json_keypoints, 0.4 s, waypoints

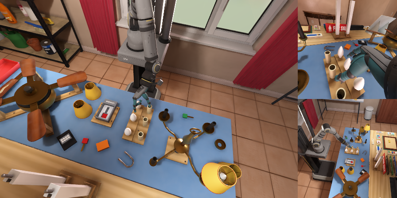R 477 166 890, 43 38 -82, 67 -75 0, 48, tips 13 -2 105, 13 80 106, 5 36 62. Base. Camera 818 262 1511, -54 -10 -83, -28 96 6
{"arm": {"points": [426.0, 121.2, 989.1, 454.6, 191.7, 890.3, 499.8, 141.1, 890.6], "thumb": [13.3, -2.1, 104.7], "index": [12.7, 80.3, 105.6], "middle": [5.3, 36.4, 62.2]}, "base": [0.0, 0.0, 0.000]}

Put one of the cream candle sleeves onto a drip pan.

{"arm": {"points": [437.9, 131.7, 975.1, 472.0, 196.1, 876.4, 506.2, 157.9, 876.5], "thumb": [12.3, 8.9, 104.7], "index": [12.8, 68.5, 105.7], "middle": [5.4, 36.4, 62.3]}, "base": [0.2, -0.1, 0.000]}
